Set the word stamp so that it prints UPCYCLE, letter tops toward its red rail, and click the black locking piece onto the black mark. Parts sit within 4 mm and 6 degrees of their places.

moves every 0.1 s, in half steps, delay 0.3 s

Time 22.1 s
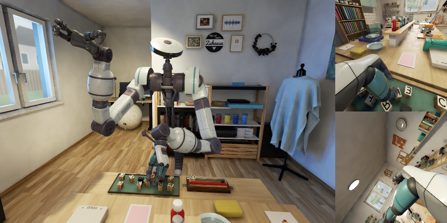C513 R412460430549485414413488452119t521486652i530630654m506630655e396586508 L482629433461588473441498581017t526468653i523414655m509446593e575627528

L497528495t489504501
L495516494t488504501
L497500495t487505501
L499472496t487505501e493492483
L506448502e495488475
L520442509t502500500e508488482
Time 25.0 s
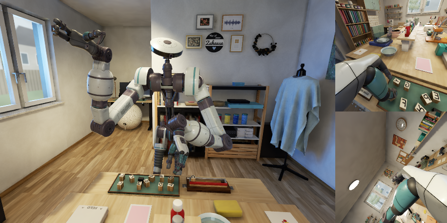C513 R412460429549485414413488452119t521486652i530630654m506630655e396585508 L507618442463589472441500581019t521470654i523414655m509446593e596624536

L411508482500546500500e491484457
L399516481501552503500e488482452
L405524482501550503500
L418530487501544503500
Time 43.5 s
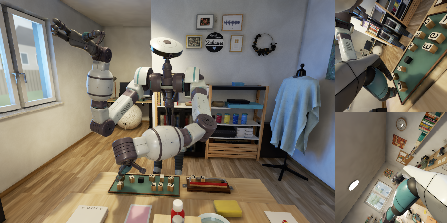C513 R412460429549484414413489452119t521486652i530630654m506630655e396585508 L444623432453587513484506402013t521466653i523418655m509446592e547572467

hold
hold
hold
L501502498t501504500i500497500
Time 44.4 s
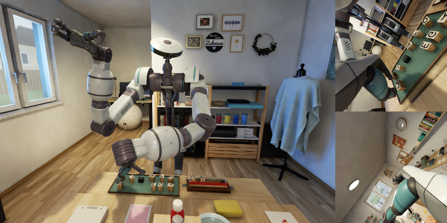C513 R412460429549485414413488452119t521486652i530630654m506630655e396585508 L444624432453587512484505401016t521467653i523417655m509446592e547571467

L498516499
L500524500
L500524500
L500518500
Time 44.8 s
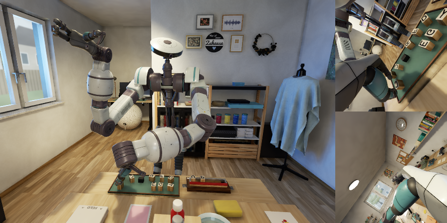C513 R412460429549485414413488452119t521486652i530630654m506630655e396585508 L444626431452587512484505401019t521469653i522415655m509446592e546572467

L500512500
L500508500
L498504499
hold
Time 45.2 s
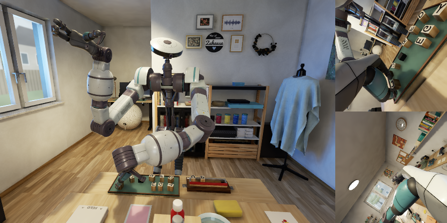C513 R412460429549485414413488452119t521486652i530630654m506630655e396585508 L444631431452587513484506401019t521470653i522415655m509446592e545574468

L500500500
hold
Lt500498500i500502500
Lt500495500i501505500
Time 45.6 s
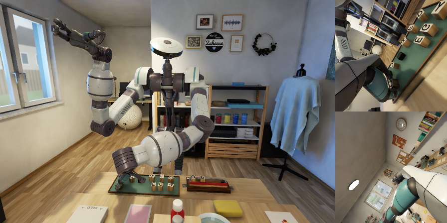C513 R412460429549485414413488452119t521486652i530630654m506630655e396585508 L444632431452587513484506401019t521470653i522415655m509446592e545574468

Lt500495500
Lt500495500i501505500
Lt500499500i500501500
Lt500495499i500506499m500500499
Lt501489497i502512497m500500496
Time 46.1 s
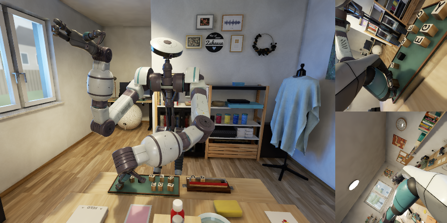C513 R412460429549485414413488452119t521486652i530630654m506630655e396585508 L444632431452587512484506401013t522466653i523419655m509446592e545574468

Lt501484495i502516495
L500498500m500500496
L500486500t501484496i502516495m500500496
L500468500m500500496
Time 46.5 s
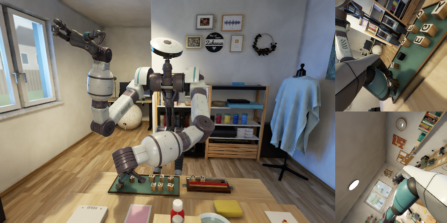C513 R412460429549485414413488452119t521486652i530630654m506630655e396585508 L444632431452587513484506401010t522464653i523421655m509446590e545574468

L500444500500498500500m500500496
L502430501500496500500m500500496e521474486
L515436500500488500500
L530454503500476500500m500500496
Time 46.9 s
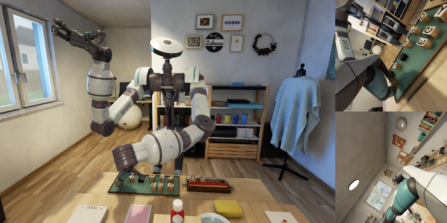C513 R412460429549485414413488452119t521486652i530630654m506630655e396585508 L444627431452587512485506401010t521464653i523421654m509446585e546574468

L553478506501456503500
L571490508501440503500
L587500509501426503500m500498499e669536549
L593500511499418502500
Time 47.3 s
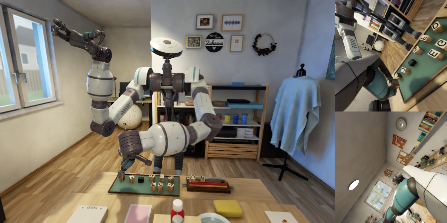C513 R412460429549485414413489452119t521486652i530630654m506630655e396585508 L448615431451587505498505400010t521464653i523421654m509446581e554571466

L597500512499416502500
L594500513501416503500
L594500509501414503500
L592502508499416502500
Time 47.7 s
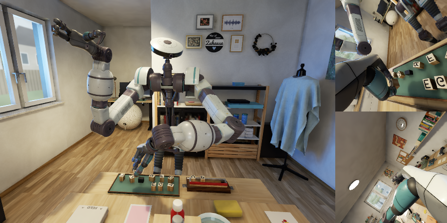C513 R412460429549485414413488452119t521486652i530630654m506630655e396585508 L463615432455587482543504410011t521464653i523421654m509444579e587577476

L587502509499418502500
L582500507499422502500
L580498506499424502500
L580498504497422501500
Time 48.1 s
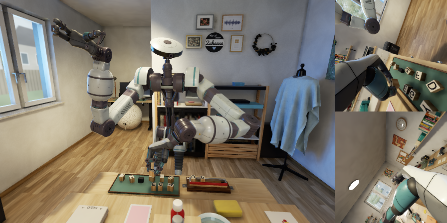C513 R412460429549485414413488452119t521486652i530630654m506630655e396585508 L486615434477587457591504458011t521464653i523421654m509444579e616577492

L583500503497420501500
L586502500498416499500
L589500499498414499500
L589500499498414499500
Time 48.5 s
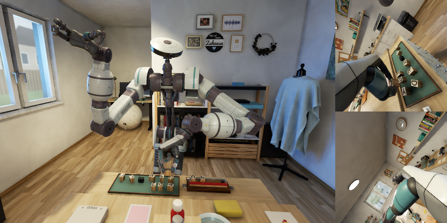C513 R412460429549485414413488452119t521486652i530630654m506630655e396585508 L504615435502587452599505513011t521464653i523421654m509444579e631577506

L591500497499414497500
L591502497499412496500
L591502497499414496500e464540501
L589504497499418496500e465534497
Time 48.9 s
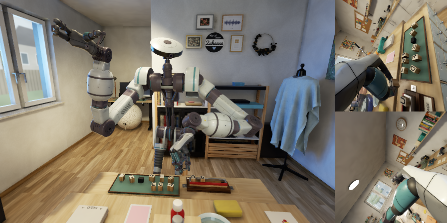C513 R412460429549485414413488452119t521486652i530630654m506630655e396585508 L524614436528588461574506567011t521464653i523421654m509444579e632585516

L576506497499430496500e466528494
L559510498501444496500
L539510498501462496500
L519510500501480496500
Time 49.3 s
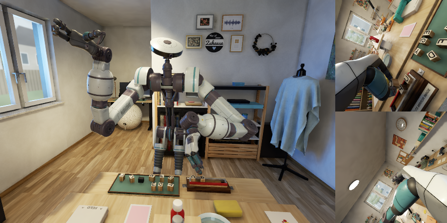C513 R412460429549485414413488452119t521486652i530630654m506630655e396585508 L543615436545588484524505597011t521464653i523421654m509444579e627592518

hold
L502504501
hold
hold
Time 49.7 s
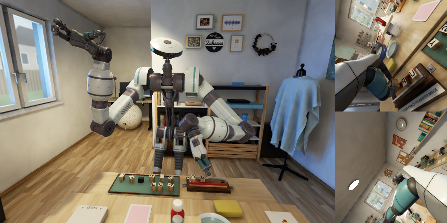C513 R412460429549485414413488452119t521486652i530630654m506630655e396585508 L550616437548587495501505600011t521464653i523421654m509444579e623596517

hold
L499508502
L499516504499498502500
L501522504t503484496
L501522503
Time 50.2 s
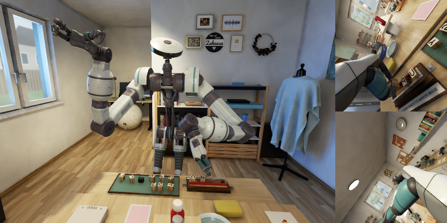C513 R412460429549485414413488452119t521486652i530630654m506630655e396585508 L550617437549587495501505600011t521464653i523421654m509444579e623596517

L500522500
L498520499
L498518499
L497518501
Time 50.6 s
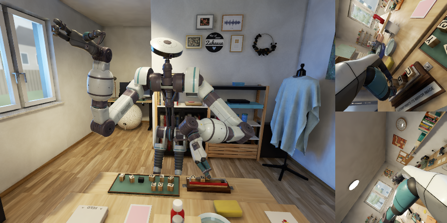C513 R412460429549485414413488452119t521486652i530630654m506630655e396585508 L550621437548587496500505600011t522464653i523421654m509444579e623598519

L496514501
L493510502
L487504500
L481502500
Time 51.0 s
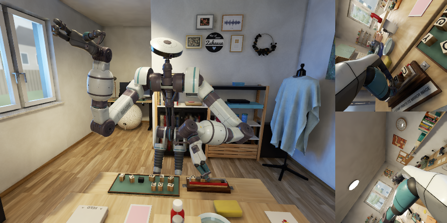C513 R412460429549485414413488452119t521486652i530630654m506630655e396585508 L550625437548587496500505600011t522464653i523421654m509444579e623599521

L479500502
L479500502
L483500501e488502490
L487502500
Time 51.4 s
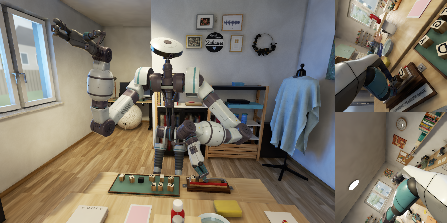C513 R412460429549485414413488452119t521486652i530630654m506630655e396585508 L547626438548588495501505600011t522464653i523421654m509444579e620600520

hold
L497502501
hold
hold
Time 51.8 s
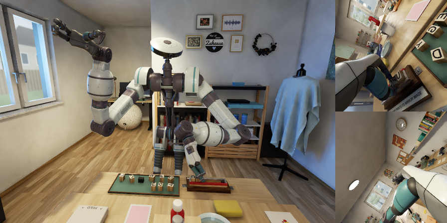C513 R412460429549485414413488452119t521486652i530630654m506630655e396585508 L544626438548587495500505600011t522464653i523421654m509444579e618601518

Lt500492498i501508498
Lt501500500i500501500
Lt500501500i500499500
hold
Lt500501500i500499500
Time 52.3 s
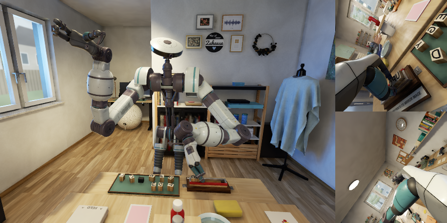C513 R412460429549485414413488452119t521486652i530630654m506630655e396585508 L543626438548587495500505600011t522464653i523421655m509444579e617602518

Lt500501500
Lt500504500i499497500
Lt500503500
Lm500500501
Li500499500m500501506
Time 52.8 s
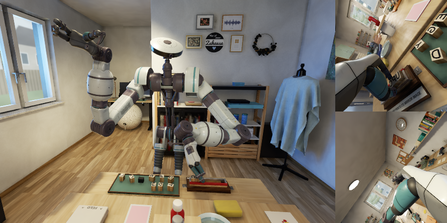C513 R412460429549485414413488452119t521486652i530630654m506630655e396585508 L543626438548587495501505600014t522466653i523419655m509444579e617602518

L500492500m500502509
L500480500i500499500m500502509
L498466499
L496458499m499501504
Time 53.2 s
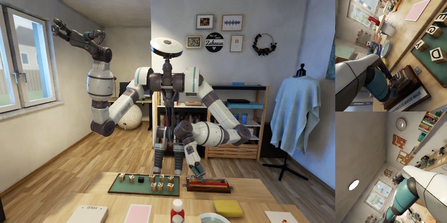C513 R412460429549485414413488452119t521486652i530630654m506630655e396585508 L543626438548587495500505600018t522469653i523416655m509444581e617602518

L482462496500504500500m499500503
L459478491502506501500
L431494486502510501500m500499502
L403500482501514503500e432516457
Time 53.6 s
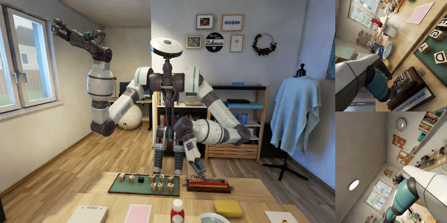C513 R412460429549485414413488452119t521486652i530630654m506630655e396585508 L543620438548588495501505600018t522469653i523415655m509447590e617601516

L385502478499518504500e422516454
L381508477499518504500e417516459
L395520481501516503500e425516472
L417528484501512503500e442514484
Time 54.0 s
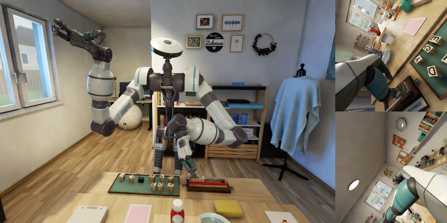C513 R412460429549485414413488452119t521486652i530630654m506630655e396585508 L530617435547588493508504600018t522469653i523415655m508446592e607603509

L446530491499508502500
L474524496499506502500
L490512499
hold
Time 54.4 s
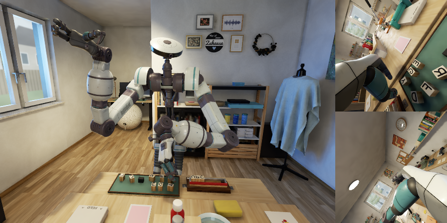C513 R412460429549484414413488452119t521486652i530630654m506630655e396585508 L508621430545589488518504598018t522469653i523415655m508446593e591606502

L500502500499500502500
hold
hold
L502506501t499497500i500503500
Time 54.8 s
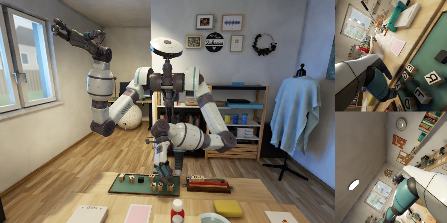C513 R412460429549485414413488452119t521486652i530630654m506630655e396585508 L504624429544589487521504598018t522469653i523415655m508446593e588607502

L504508501t500496499i501505499
L505512504498500499500t500499500i500502500
L503514503498502499500t500498500i500503500
L501520503t501493499i501508499m500500497
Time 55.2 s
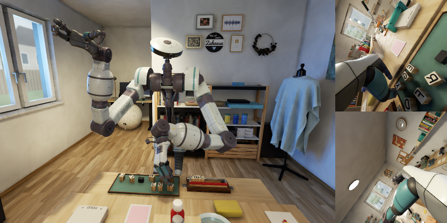C513 R412460429549485414413488452119t521486652i530630654m506630655e396585508 L504624429543589487521504598018t522468653i523415655m508446593e589607502

L502522501t500501500i500501500m500499500
L500524500t500501500i500498500m500500501
L500520500
L500514500
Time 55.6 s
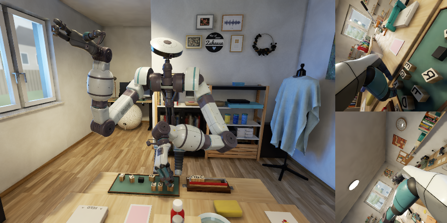C513 R412460429549485414413488452119t521486652i530630654m506630655e396585508 L505627430544589486522505597011t522465653i523420655m508446592e590608504

L500508500
L500504500
hold
hold
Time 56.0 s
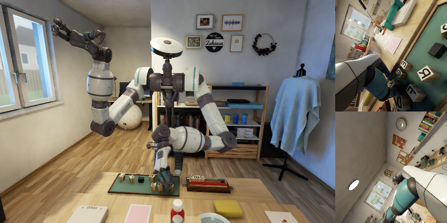C513 R412460429549485414413488452119t521486652i530630654m506630655e396585508 L505632430544589486522505597013t522465653i523419655m508446593e591609505

Le493508508
Le479530527
Le465546545
Le458552554
Le453548554
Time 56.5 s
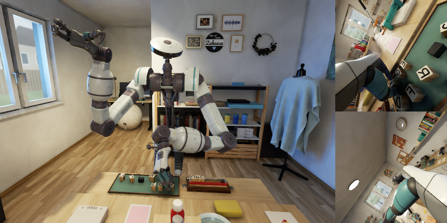C513 R412460429549485414413488452119t521486652i530630654m506630655e396585508 L505632430543589486522505597013t522465653i523419655m508446593e590610506

Le449546555
Le445544556
Le443540555
Le456528541
